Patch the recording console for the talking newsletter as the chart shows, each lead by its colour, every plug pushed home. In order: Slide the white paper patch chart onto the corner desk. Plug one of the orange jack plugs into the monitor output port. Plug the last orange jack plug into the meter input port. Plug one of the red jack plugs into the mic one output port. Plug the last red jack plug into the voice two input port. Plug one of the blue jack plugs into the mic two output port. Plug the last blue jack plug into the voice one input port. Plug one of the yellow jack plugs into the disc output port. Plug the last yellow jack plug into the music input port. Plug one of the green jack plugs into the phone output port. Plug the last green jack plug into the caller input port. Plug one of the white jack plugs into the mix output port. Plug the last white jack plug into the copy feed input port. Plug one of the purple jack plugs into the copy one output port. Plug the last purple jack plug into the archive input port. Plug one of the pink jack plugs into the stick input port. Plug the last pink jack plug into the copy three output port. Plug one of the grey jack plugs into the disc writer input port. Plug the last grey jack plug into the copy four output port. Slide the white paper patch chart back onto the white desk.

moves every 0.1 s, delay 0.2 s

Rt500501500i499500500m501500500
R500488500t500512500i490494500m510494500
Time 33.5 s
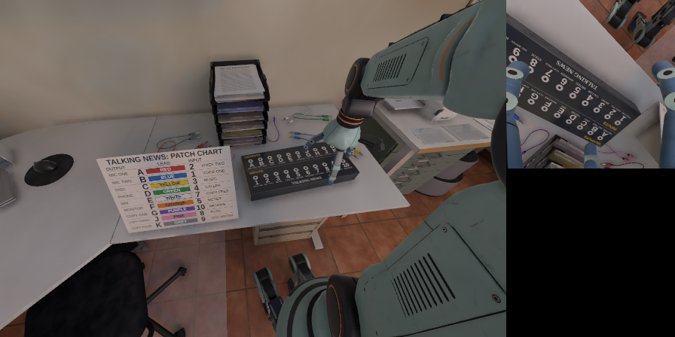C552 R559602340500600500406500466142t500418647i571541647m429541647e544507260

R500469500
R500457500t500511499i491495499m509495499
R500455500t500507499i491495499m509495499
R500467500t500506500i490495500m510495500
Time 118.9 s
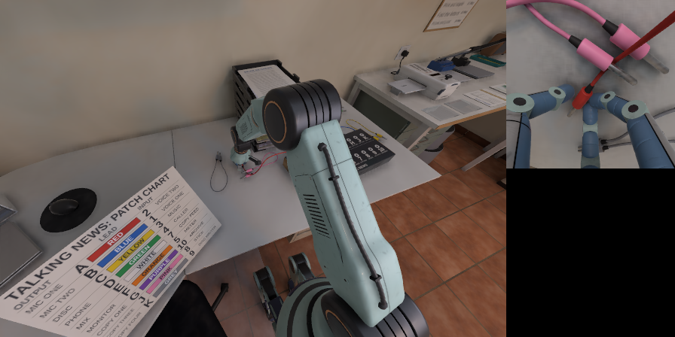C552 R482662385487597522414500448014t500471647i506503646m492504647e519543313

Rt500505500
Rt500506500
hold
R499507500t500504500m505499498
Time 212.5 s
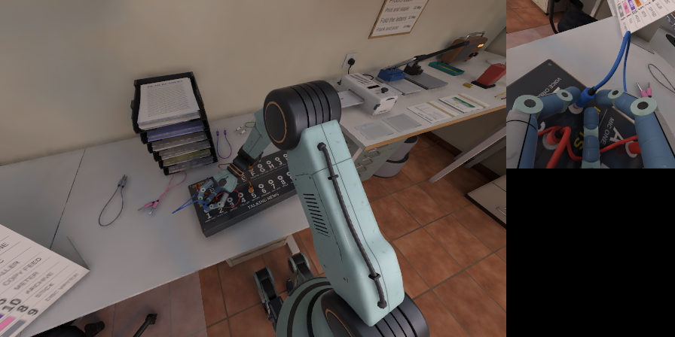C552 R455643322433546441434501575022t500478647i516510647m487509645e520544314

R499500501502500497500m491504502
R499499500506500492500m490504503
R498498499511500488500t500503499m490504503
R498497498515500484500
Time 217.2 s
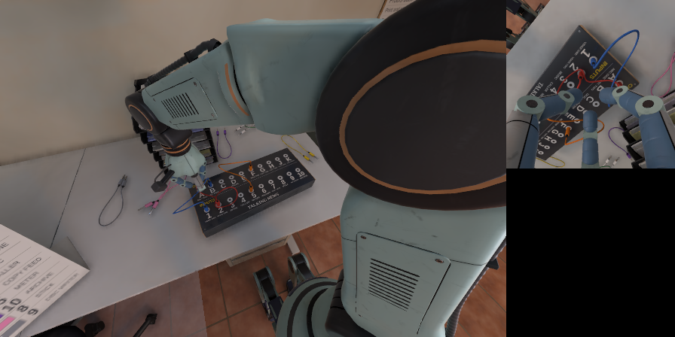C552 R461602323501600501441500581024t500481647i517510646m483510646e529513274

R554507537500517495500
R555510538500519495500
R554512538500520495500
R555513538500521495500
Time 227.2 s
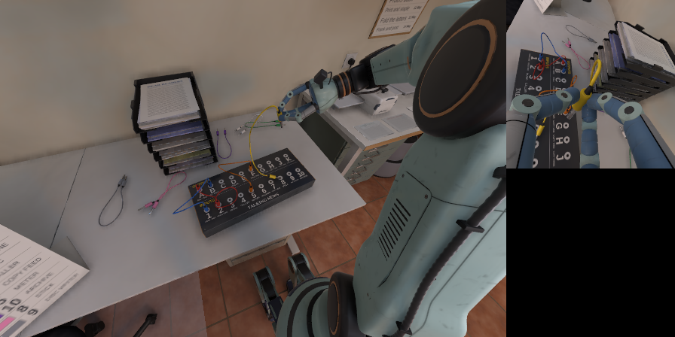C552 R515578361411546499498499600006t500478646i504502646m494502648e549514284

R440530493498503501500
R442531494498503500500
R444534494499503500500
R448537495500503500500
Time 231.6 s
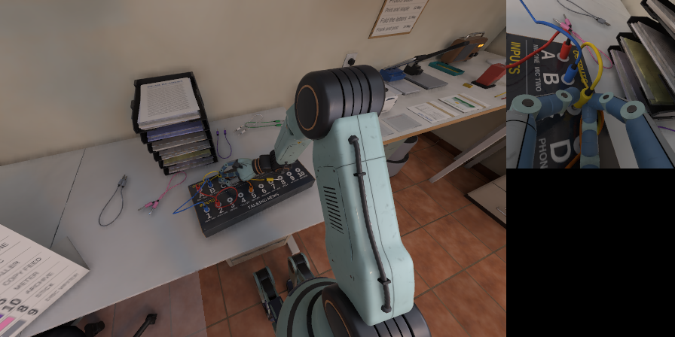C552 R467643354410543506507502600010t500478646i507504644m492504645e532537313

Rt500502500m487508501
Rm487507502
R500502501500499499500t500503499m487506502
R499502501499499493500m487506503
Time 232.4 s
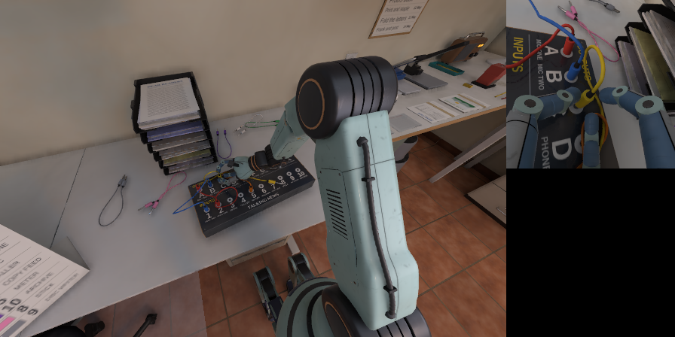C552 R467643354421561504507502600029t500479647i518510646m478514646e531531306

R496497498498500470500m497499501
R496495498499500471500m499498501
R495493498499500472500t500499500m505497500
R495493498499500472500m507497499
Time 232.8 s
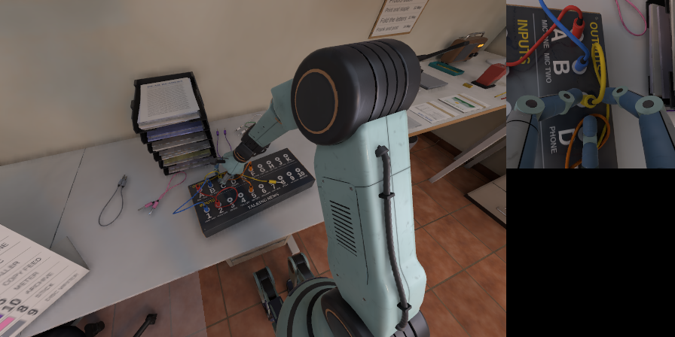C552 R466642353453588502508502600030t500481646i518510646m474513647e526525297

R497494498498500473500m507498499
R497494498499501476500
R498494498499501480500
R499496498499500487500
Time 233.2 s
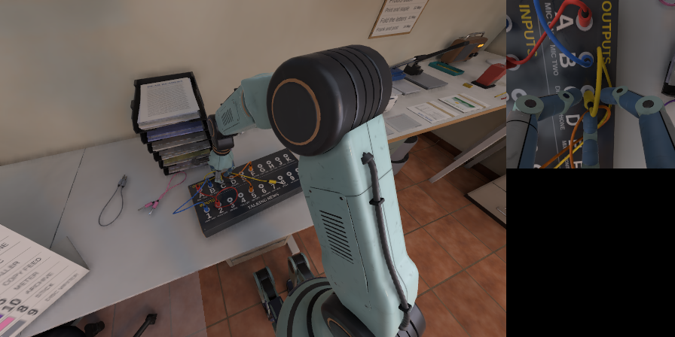C552 R465639352489599500508501600026t500480646i518510646m481511647e518528296

R500499499500500495500
hold
hold
hold
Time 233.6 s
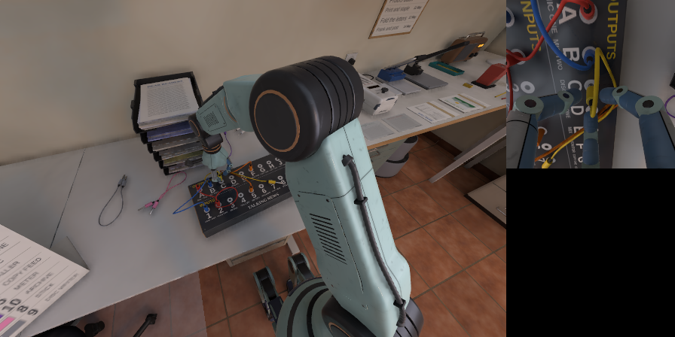C552 R465638351500600500509500600025t500480646i518510646m482511647e514529296

hold
Ri499500500m501499500
R499499500t500504500i496498500m504497500
R498498500
Rt500504500i496497500m504497500
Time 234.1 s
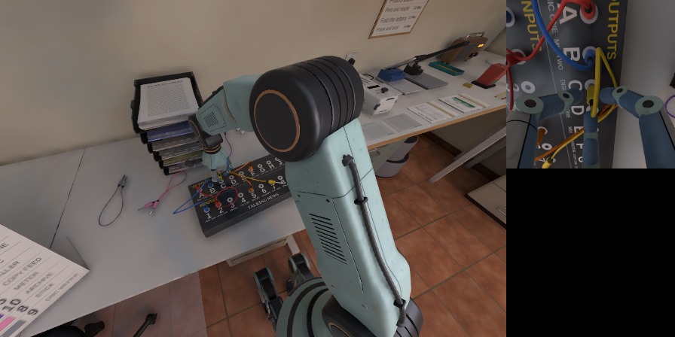C552 R465638351500600500509500600023t500481646i517510647m483510647e514529296

Rt500504500i496497500m505498500
R500500501t500504500i496497500m505498500
Rt500504500i496498500m505498500
R500501500t500504500i495498500m505497500
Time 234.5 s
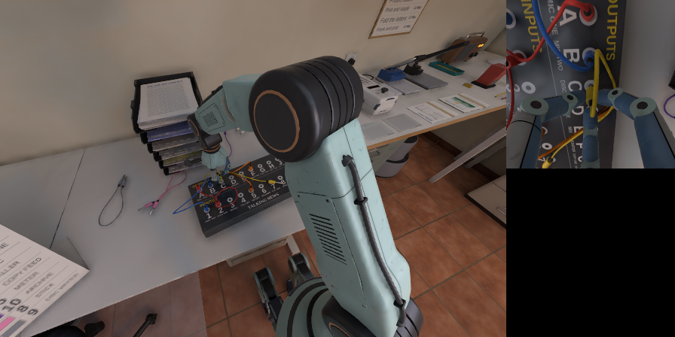C552 R465638351500600500509500600012t500486646i512507647m488507647e514529296

R500502499t500504501i497499500m501499500
R500506499t500499500i498499499m502499499
R500510500t500505497i492496495m509495495
R501513500
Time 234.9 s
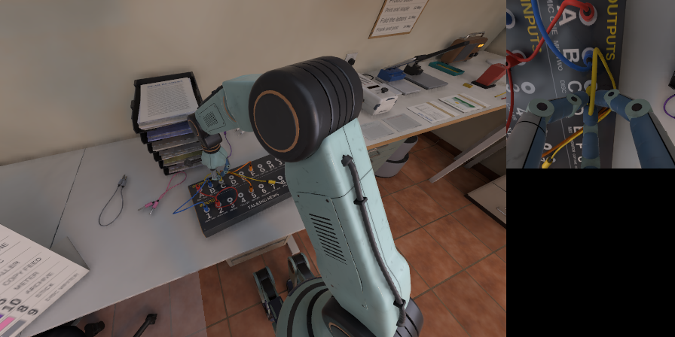C552 R464638352500600500509500600007t500489647i510506647m490506647e514530296

R501516500
R500515499i493497497m508496496
R500511499
R500509499
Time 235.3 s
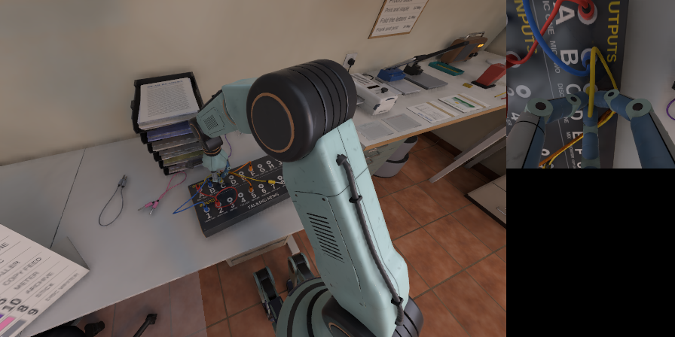C552 R465642352500600500509500600006t500489646i510505646m490505647e513531297

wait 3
R500508500t500504498
Rt500501499i496498498m504498497
R500506499t500496500i502502499m498501499
R500501499t500492501i507504500m494504500
R500487499t500492501i507504501m493504501
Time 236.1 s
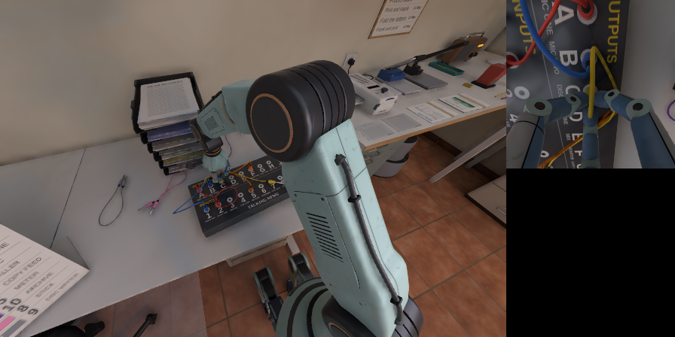C552 R465642352500600500509500600008t500488645i510506646m490506646e513531298

R500469500i507504501m493504501
R500451500i503502501m497502501
R502441500
R512441499500500498500
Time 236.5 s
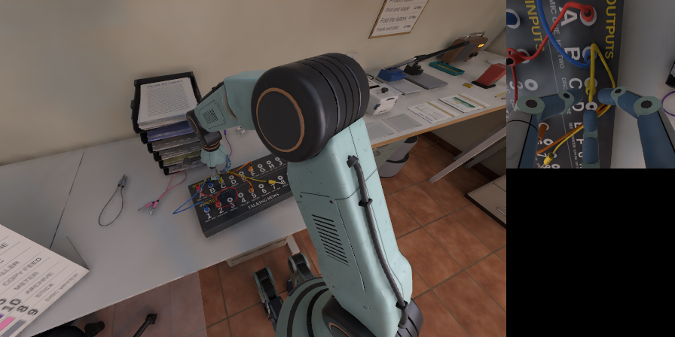C552 R465629351500600500509500600024t500480646i517510646m483510647e517526293

R526446499501501496500i499500500
R544464499501501494500
R559482498501501493500
R565494498502502492500
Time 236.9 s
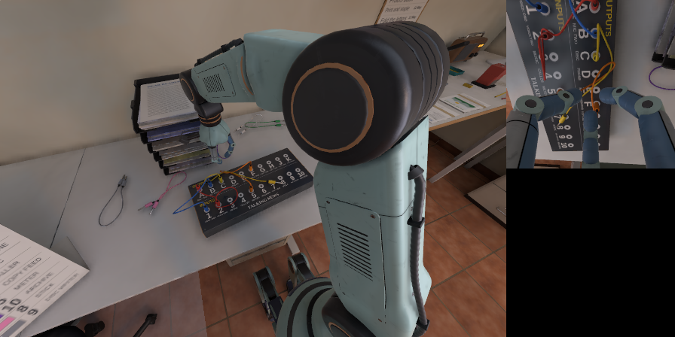C552 R476607351505600502509498600024t500480646i517510647m483510647e526518285

R566501498502502491500
R567509498501502491500
R561519498501502491500
R546536498501501492500
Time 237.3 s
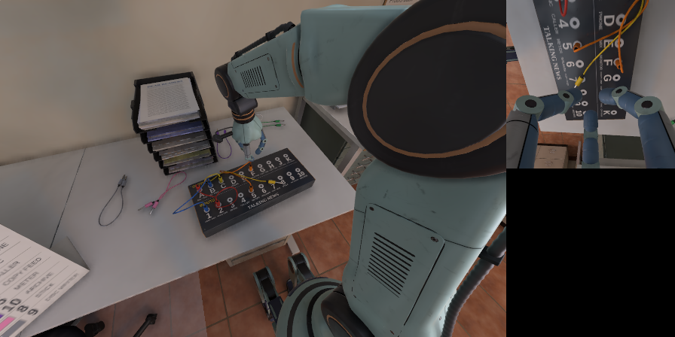C552 R505607350516599504512494599024t500480646i517510647m483510647e535512277

R528549499501501493500
R513551500
R503541500
R500522499
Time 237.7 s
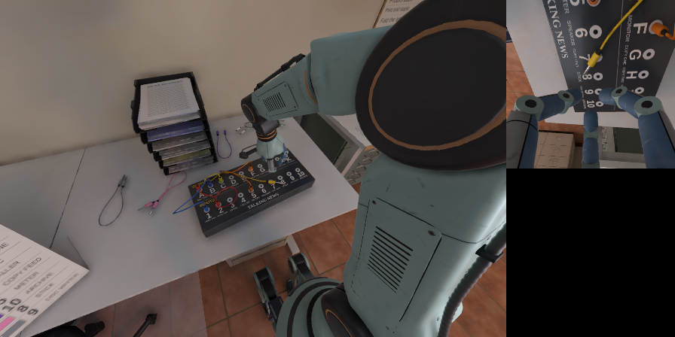C552 R519625350525597504513492599024t500480646i517510647m483510647e535515282

R500507499
hold
R500500500
Rt500490500i492495500m508495500
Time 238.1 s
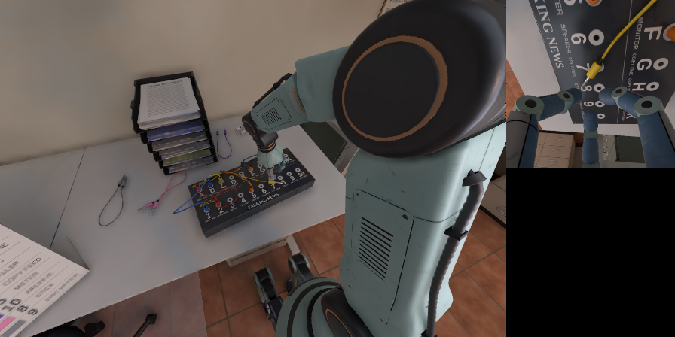C552 R519631349525597505513492599024t500480646i517510647m483510647e534516285

Ri491494500m510494500
Ri491494500
hold
hold
hold
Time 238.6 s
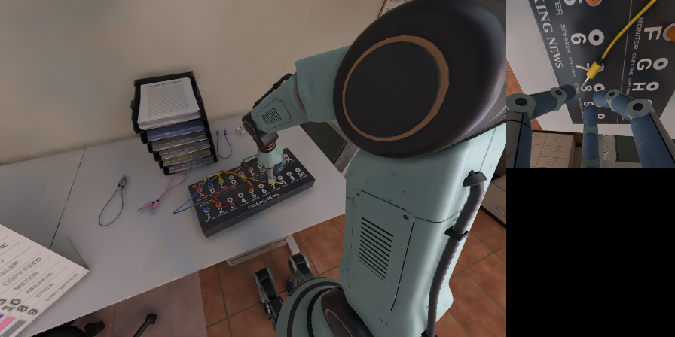C552 R519631349525597505513492599017t500470646i509505647m491505647e534516284

hold
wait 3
R497516505
R494531509500499500500
R496537508
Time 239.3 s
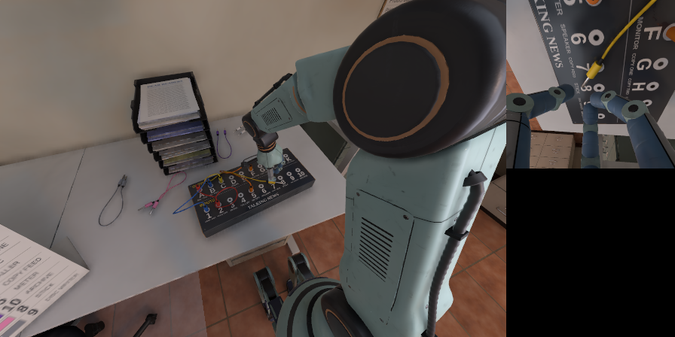C552 R519633350525597505513492599015t500470646i507504647m492504647e532517287

R500535505501499500500
R502522502
hold
Rt500498501
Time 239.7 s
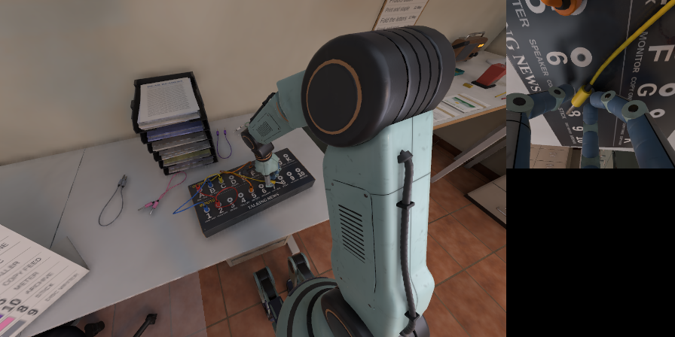C552 R518647353525597505511492599015t500471646i507504647m492504647e529523295

Rt500498502i500501499
Rt500503501i496498500m504498499
R500504501
R501506501t500504500
Rt500504500
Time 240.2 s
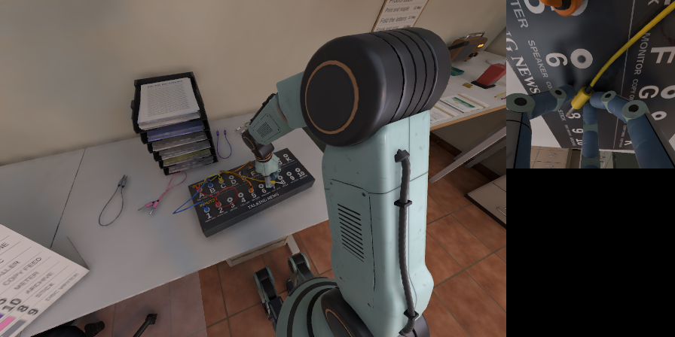C552 R518646353525597505511492599013t500472646i506503647m493503647e529523295

Ri498499499
Rt500504500
R501506502501500500500t500504500
hold
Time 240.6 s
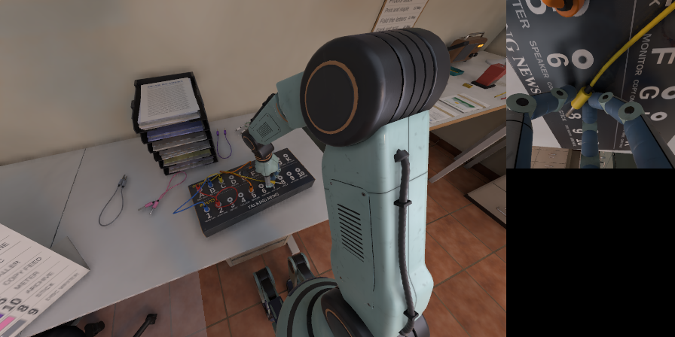C552 R518646353524597505511492599011t500473646i505503647m492503648e529523295

Rt500500501
Rt500505498i491495494m510495494
R501503502
R501489502i491495495
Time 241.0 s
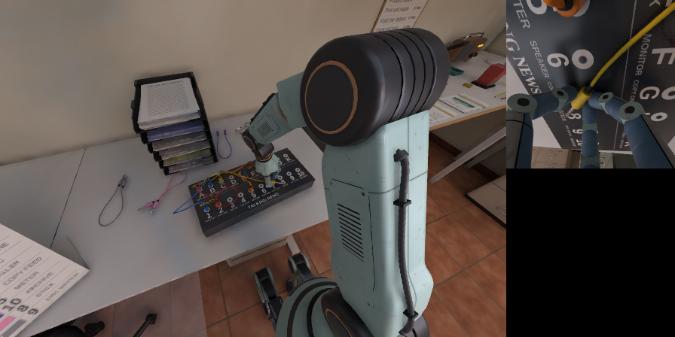C552 R518647353524597504511493599011t500474646i505503647m493503648e529523295

R500471501t500505499i490496495m510497495
R500452499t500505499i489495494m512496494
R500441499500499500500t500506498i488495493m513495493
R499435500495496500500t500507498i487494492m514495492
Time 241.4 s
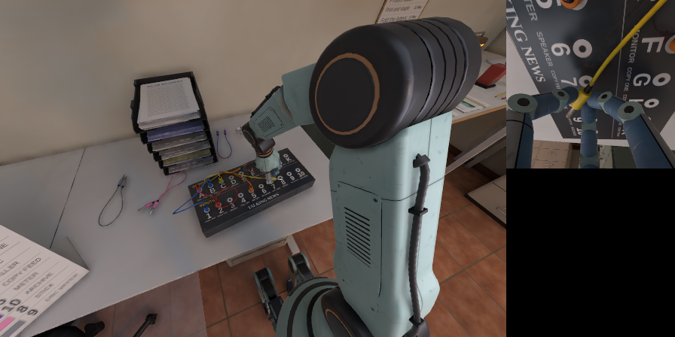C552 R518635353524597506511491599008t500476646i505501647m493501647e532518288

R497434500488493500500t500508497i485493491m515494491
R489438496481488502500t500509497i484493490m516494490
R479442492476484505500t500510496i483492489m517493489
R468455487475481510500t500511496i482492488m518492489
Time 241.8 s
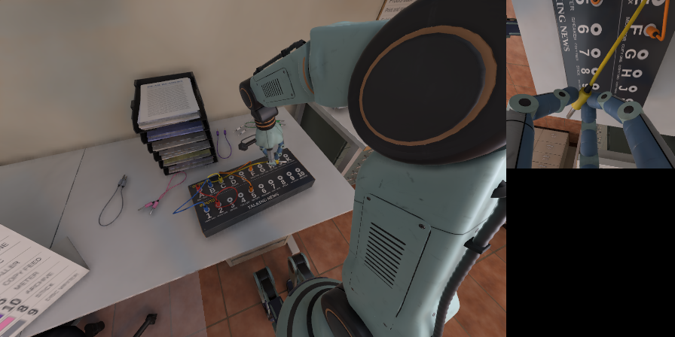C552 R516607352523597493500507600007t500476646i505501647m494501647e535514282

R462470483476480514500i481491487m519492487
R461484482477481517500t500512495i480490486m520491487
R461493482478481520500t500513495i479490486m521491486
R463501483479482521500t500514494i478489484m522490485
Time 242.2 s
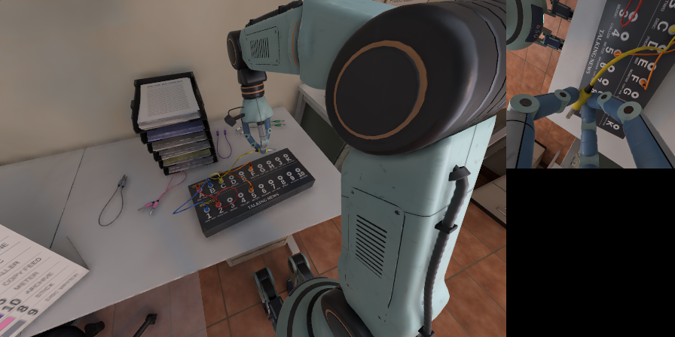C552 R500592344511593465468536587007t500477646i505501647m494501647e531518289

R463506483479483523500m523490484
R465512484480484525500t500515493i477488482m524489483
R468517486481485525500
R472526487482487527500
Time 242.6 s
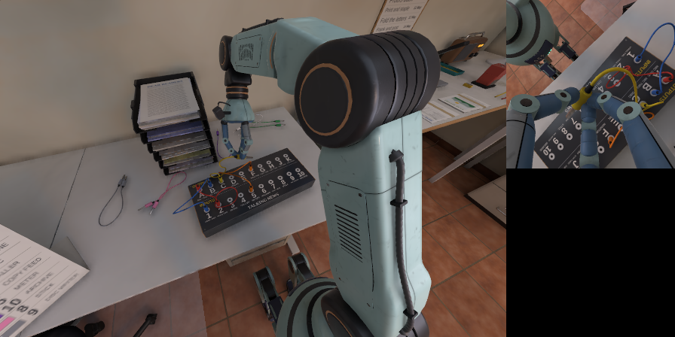C552 R484594336494580440434542562006t500477645i504501647m494501647e526525297

R476535490483488528500
R485543494486489530500
R492550497489491531500
R497555499493494524500
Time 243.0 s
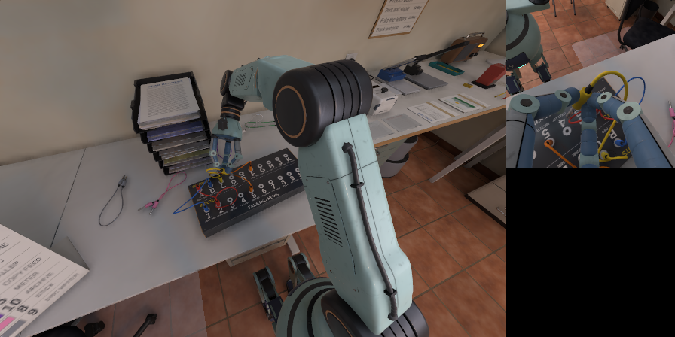C552 R474607331480557421410522538006t500478645i504501647m494501647e522537309

R499559500496497516500
R500552500499499508500
R501539500
R500522499
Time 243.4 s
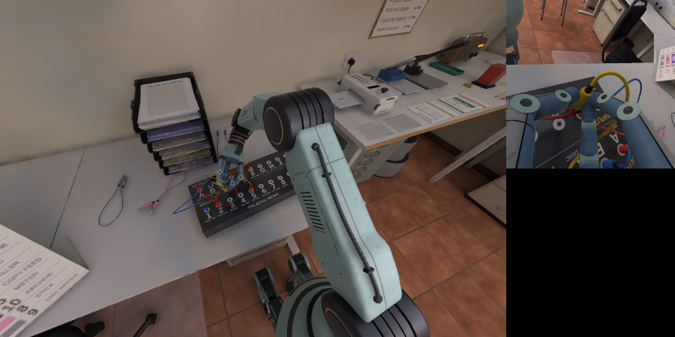C552 R473631330471544415405500532006t500477645i504501647m494500647e519551319

R500507500500500500500t500512495i479490486m521491486
Rt500510496i481491488m519492488
R500500500i482491488m518493488
hold
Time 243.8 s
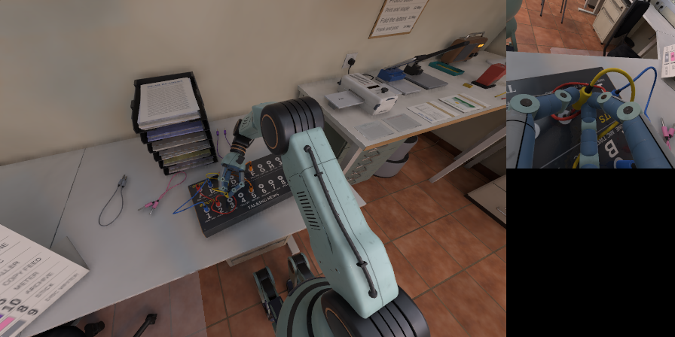C552 R473637330471544415405499532006t500477645i505501647m494501647e519555321

Ri481491487m519492488
R500503499t500511495i480490486m520491487
R500505498
R500505498
R500505499t500512495
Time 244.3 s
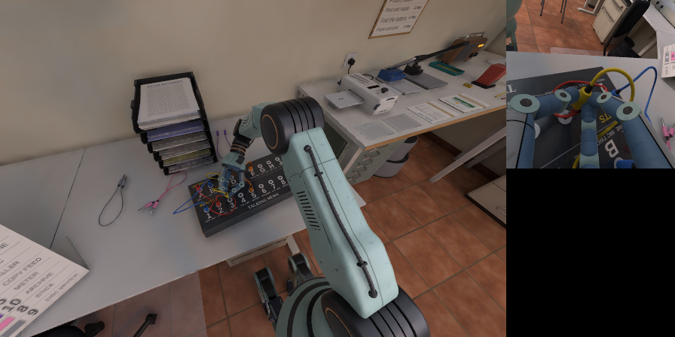C552 R473637330471545415405499532006t500477646i505501647m494501647e519555321

R500506500
R500506500
R501505502
R502503505
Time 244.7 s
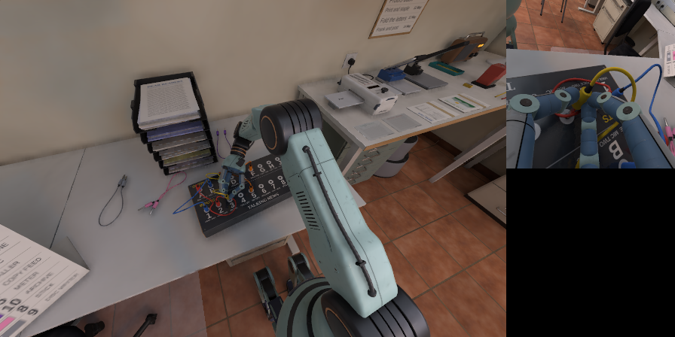C552 R473640330471545415405499532006t500477646i505501647m494501647e518556322

R502502506i479490485m521491486
R502502505t500515494i477488483m523490484
R501502503t500513495i478489485m521491486
R500504502t500511496i480491487m519492488
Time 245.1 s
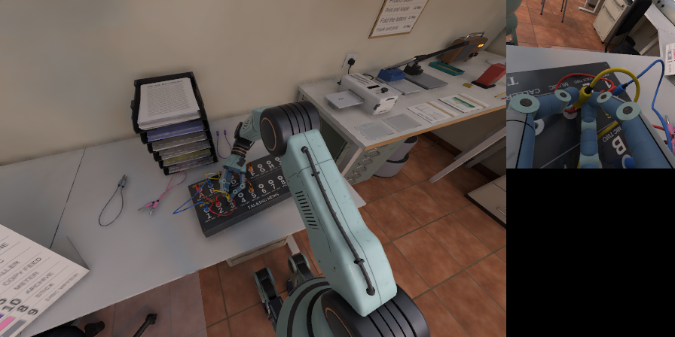C552 R474641332472545415405500532006t500477646i505501647m494500647e519558323

R500506500t500505498i485494491m514495492
R500508499t500502499i489496494m509498495
Rm510498495
R499504498
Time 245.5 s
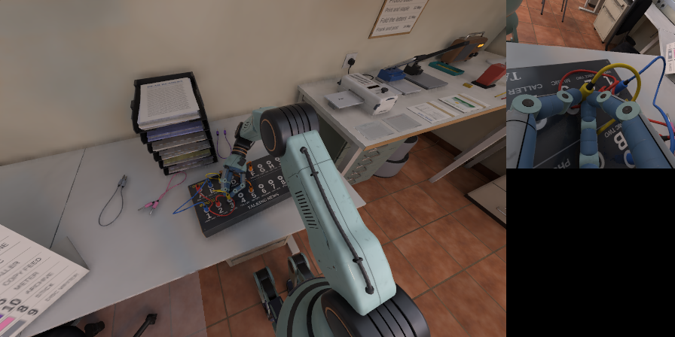C552 R474642332472545415405499532004t500481644i506500647m495499647e519560323

hold
hold
Rt500500501
Ri494500496m505501497
Rt500499502i504506499m495507499
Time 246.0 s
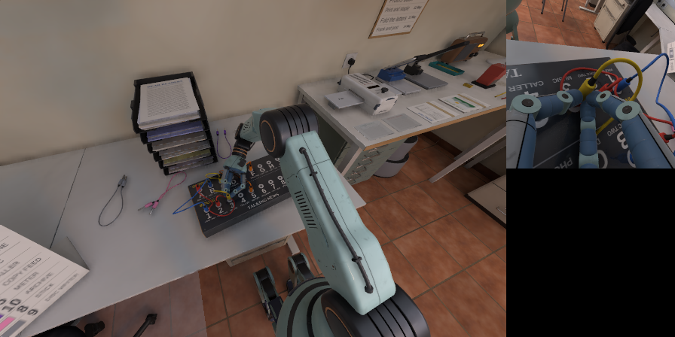C552 R474643333472545415405500531004t500481644i506499647m494499647e518560324

R499501498t500499502i511510499m489510499
R499501498i512509500m488510500
Rt500497503m488509501
Ri506504501m490506501
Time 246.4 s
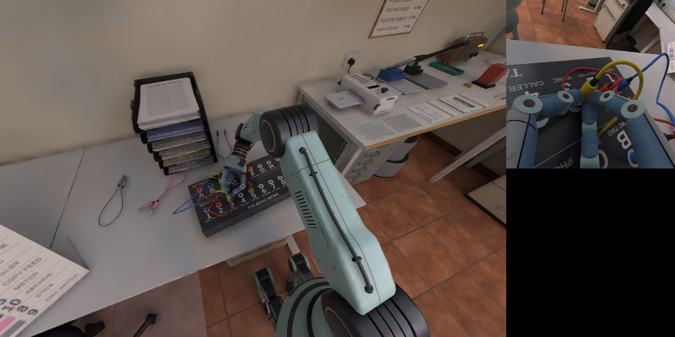C552 R474643333472545415405500531012t500482645i511505646m489506645e518560324

Ri504503501m491505501
R498502498501500499500t500496502i503503501m492504501
R498500497507499498500m492503502
R498498495514498497500t500495502
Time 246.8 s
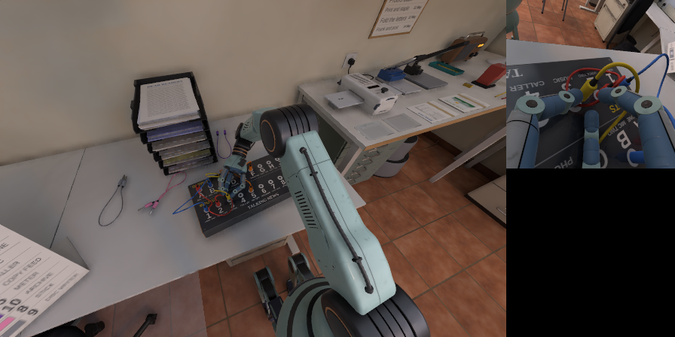C552 R474643333472545415405499531023t500481646i517510646m484511645e518559323

R497496494519496496500
R498494494524495496500i502501500m497500501
R499493494527494495500m503498500
R501494493529494494500t500501500m505497500
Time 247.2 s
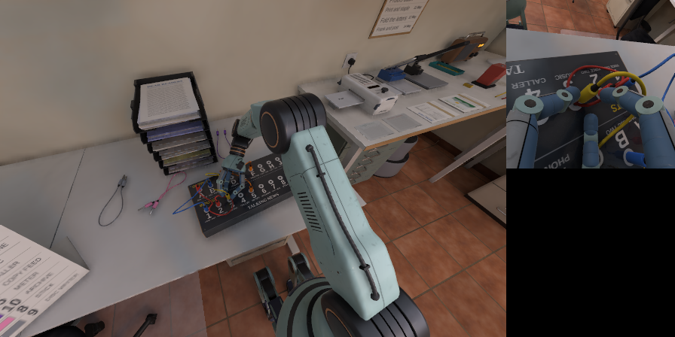C552 R474642332478565427404497527031t500476648i517511646m477513647e518545314

R501493492530493494500t500503499i503501501m505497499
R502491492529493494500
R502492493528494494500t500502499
R503493494526495494500t500501499m501500500
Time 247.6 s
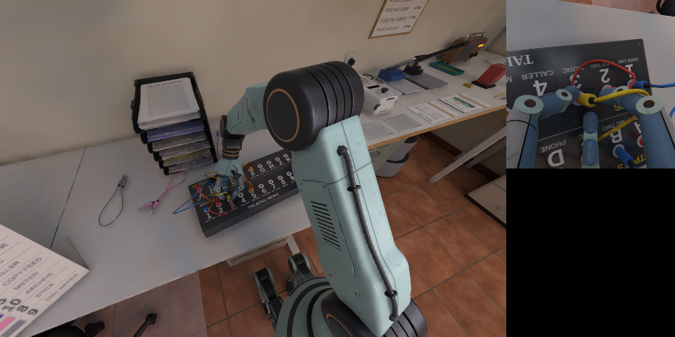C552 R474640330490591460401496516027t500478648i517510646m481511647e520527296

R503493496523495495500
R502494496518496497500i504501502
R501497497510498498500
Ri504500502
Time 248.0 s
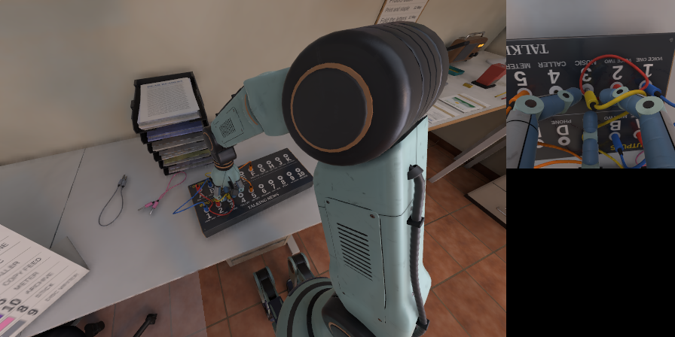C552 R476637329498600494400499507025t500479647i517511646m482510647e524518284

hold
hold
Ri503499500
R500499499t500505500i495496499m505497500
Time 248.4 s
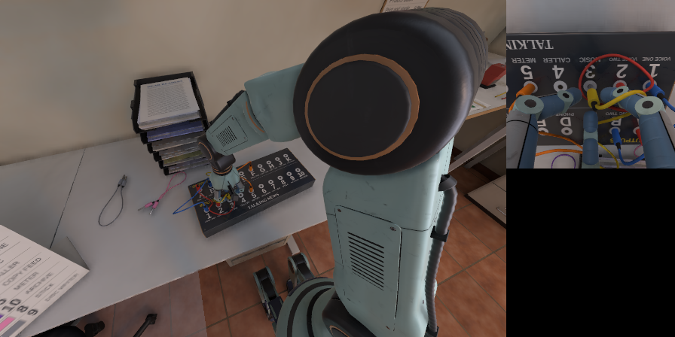C552 R476637329500600500400500507026t500479647i518511648m482510647e524518283

R499496497i494496499
R498494496501499499500t500505500
R498496497t500505500i496497500m505497500
R499499498500500500500t500505500i497497500m505497500
Rt500505500i497497501m505497500
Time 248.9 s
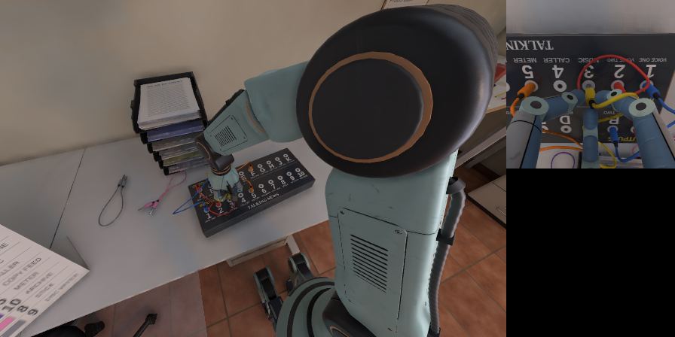C552 R475635328500600501400500506012t500485647i510507646m487507647e525517282

R501499500t500505500i497497500m505497499
R501500503t500501500i496497500m505497499
R502502506t500507496i492495495m509495495
R501506505t500514492i484490489m517490489
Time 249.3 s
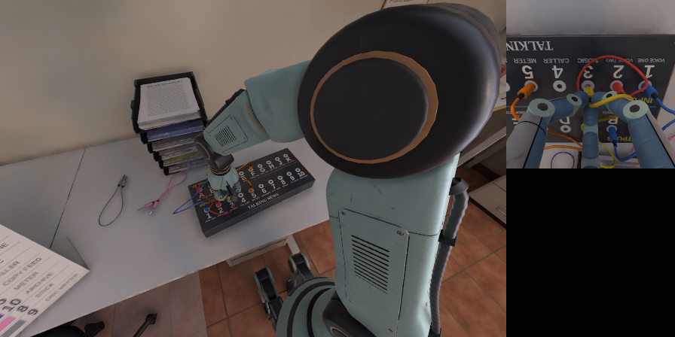C552 R475635328500600501400500506004t500489647i507505647m492505647e525517282

R500510501t500519489i478487483m522487484
R500512500
R500513500
R501513500
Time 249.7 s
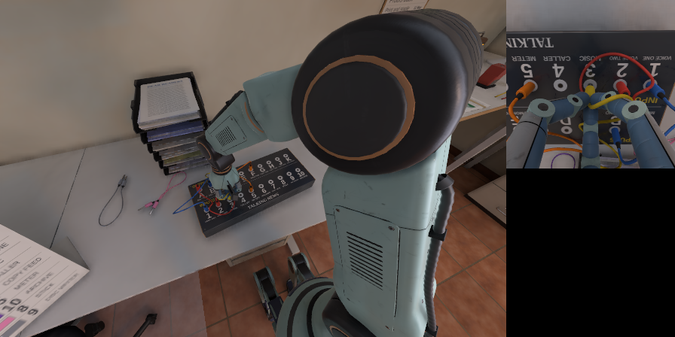C552 R475638330500600501400500506001t500491646i506504646m493504646e524518283

R501515500
R501513500
R502511499
hold
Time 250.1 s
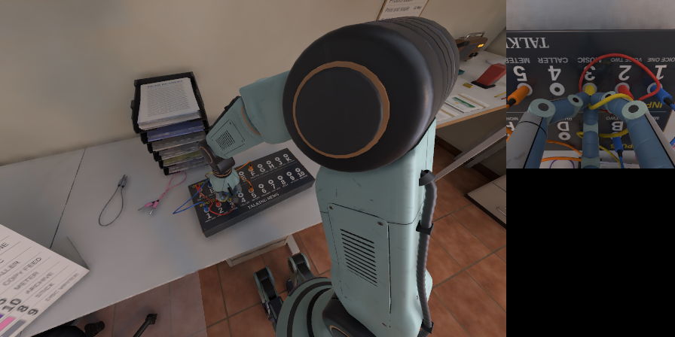C552 R475641330499600501400499506001t500491646i507504646m493504646e522519285

hold
Rt500515491i481489486m519489486
R501510500t500505496i492495494m508495494
R501508500t500494500i505503499m495503499
R501504499t500490501i510505501m490506501
R501492499t500489501i512506501m489506501
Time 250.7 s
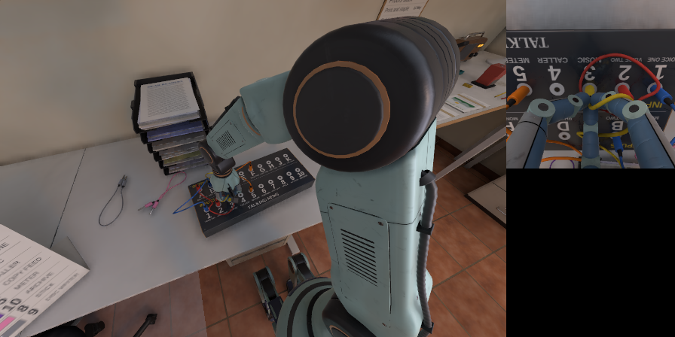C552 R475641330499600501400499506002t500490646i507504646m493504645e522519285

R501478499i512506502m489506502
R500466499t500498500i510505502m496502501
R500458499t500501500i509503501m500500501
R500454500i506501501
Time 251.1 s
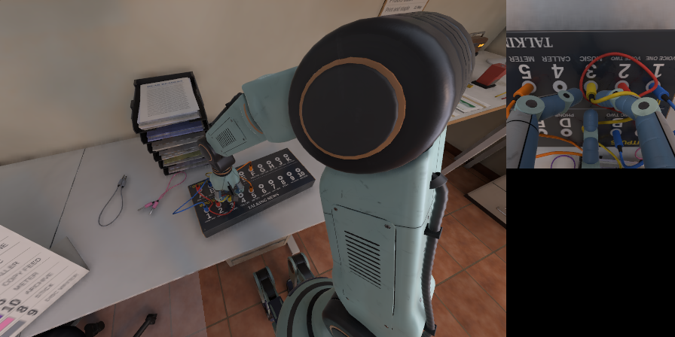C552 R476635329500600500400500506024t500479646i515510646m482510646e526516281

R500454500i499499500
R499455500i496498500
R499458500
R500463500
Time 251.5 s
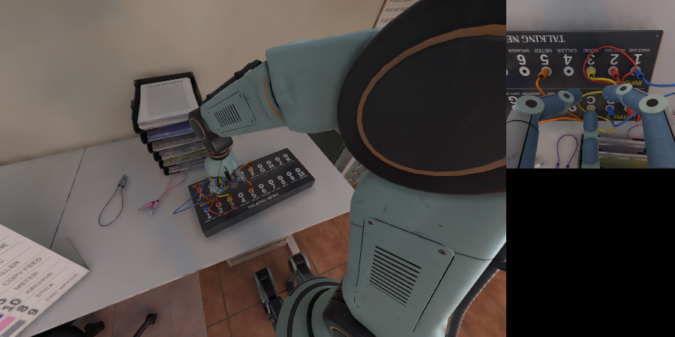C552 R476615329500600501400500506026t500480646i521512647m483510647e532512274

R500471500i498499499
R500484500i499500500
Ri499500500
hold
